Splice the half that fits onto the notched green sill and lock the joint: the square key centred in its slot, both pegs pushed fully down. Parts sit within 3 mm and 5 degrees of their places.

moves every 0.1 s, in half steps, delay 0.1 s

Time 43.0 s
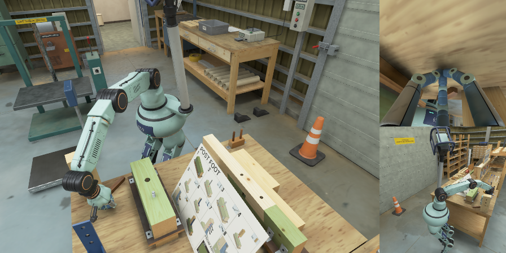C536 R409707398516595529412500548000t500494648i507504647m493504648e416612457

R507476492492460493500t500482500i515508500m485508499
R510458489486440491500t500478501i517510501m482510500
R512442490483426489500t500484500m485509500
R513426494483420489500i507504500
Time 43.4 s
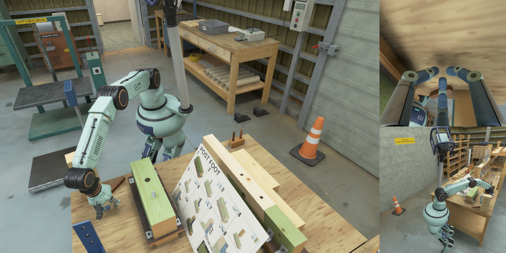C536 R411702396512596526402507520025t500479647i518510646m483510647e418608458

R511412498485418490500
R511404504486418493500
R508402514487418495500
R509400521489420496500
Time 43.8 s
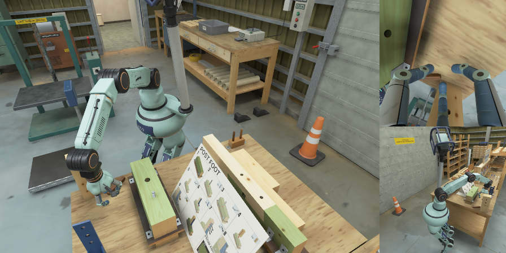C536 R413684396505598519409512459042t500471647i525514646m475515646e421590463

R507402528491424497500
R504402536490426498500
R502408546490426503500
R501414554492426505500
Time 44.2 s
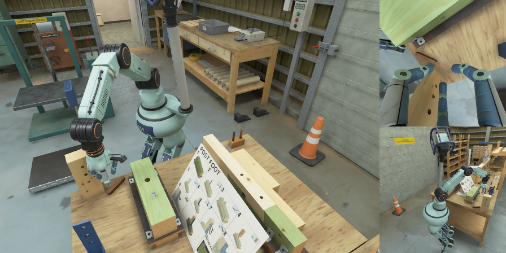C536 R414662401498599510448507415042t500471647i525514646m475515646e424569475

R499422561495426509500
R495428571494422511500
R492444578495420513500
R488464585498418518500
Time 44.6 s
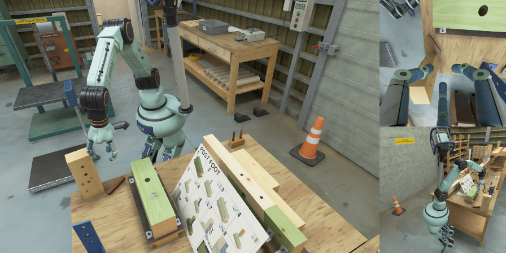C536 R414645415489599499503499400042t500471647i525514646m475515646e427550495

R484494579499420521500
R479530567498422523500
R480562548499430521500
R487586525501446515500
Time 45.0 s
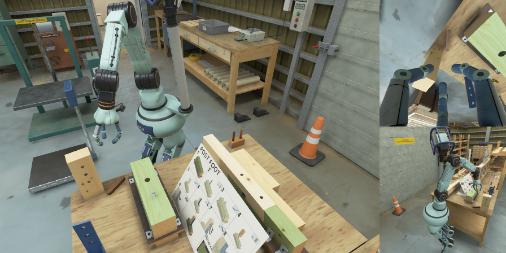C536 R410644431478596485560502420042t500471647i525514646m475515646e428540515

R494598504501460509500
R500602494499472502500
R503602491499480497500
R508602490500486494500
